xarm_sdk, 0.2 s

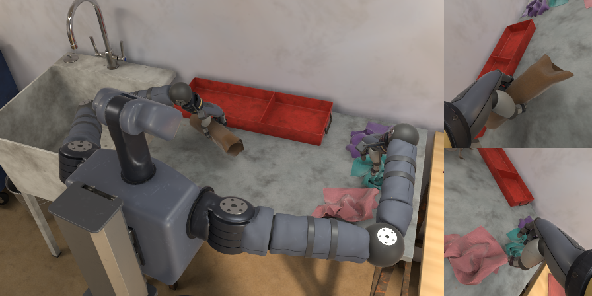R 560 -420 142, 0 0 -100, 77 64 0, 32, tips 15 15 124, 15 79 125, 6 44 74, -10 40 66, -21 39 60. L 535 103 94, -4 2 -100, -87 49 5, 26, tips 17 -27 124, 20 -69 124, 4 -66 124, -12 -70 121, -28 -77 109. Base. Camera -472 -558 1141, 62 39 -68, 48 -87 -6
right.set_servo_cartesian([560.2, -420.5, 141.6, -179.8, 0.1, 130.0])
right.set_gripper_position(282)
right.move_thumb(14.7, 14.8, 124.2)
right.move_index(15.2, 79.5, 125.2)
right.move_middle(5.7, 43.9, 73.8)
right.move_ring(-9.7, 40.3, 66.3)
right.move_little(-21.0, 38.9, 59.6)
left.set_servo_cartesian([534.6, 102.9, 94.0, 177.4, 0.0, -119.4])
left.set_gripper_position(231)
left.move_thumb(16.9, -26.5, 123.6)
left.move_index(20.1, -69.0, 124.5)
left.move_middle(3.9, -66.4, 123.8)
left.move_ring(-12.5, -69.7, 121.1)
left.move_little(-27.9, -77.3, 108.8)
base.move(0.0, 0.0, 0.0)

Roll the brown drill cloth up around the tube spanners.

right.set_servo_cartesian([559.8, -420.6, 141.9, -179.8, 0.2, 130.0])
right.set_gripper_position(284)
right.move_thumb(14.8, 15.3, 124.3)
right.move_index(15.2, 79.0, 125.2)
right.move_middle(5.7, 43.8, 73.8)
right.move_ring(-9.9, 40.4, 65.7)
right.move_little(-20.7, 38.8, 59.6)
left.set_servo_cartesian([528.9, 131.2, 95.8, 177.8, 0.0, -125.4])
left.set_gripper_position(95)
left.move_thumb(17.0, -46.9, 117.5)
left.move_index(20.1, -58.0, 122.5)
left.move_middle(3.9, -65.2, 123.4)
left.move_ring(-12.5, -68.8, 120.9)
left.move_little(-27.7, -74.4, 108.9)
base.move(-0.1, 0.0, 0.0)
